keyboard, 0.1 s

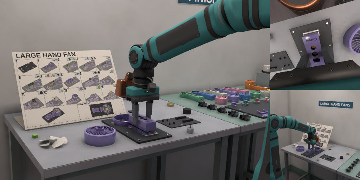R 32 325 1066, 0 100 0, -85 0 -53, 42. Camera 373, 0 20 98, 100 -2 0

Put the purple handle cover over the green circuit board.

> f2 x9
